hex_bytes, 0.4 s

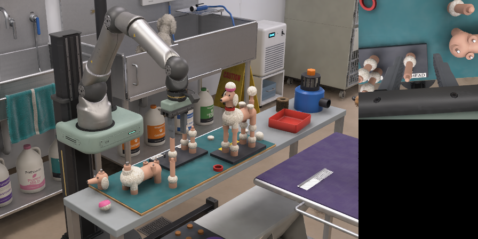R -13 706 1651, 0 100 0, -70 0 -72, 45. Base. Camera 867, 0 37 93, 100 1 0

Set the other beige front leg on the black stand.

A65B6788C8008008009EE800800800
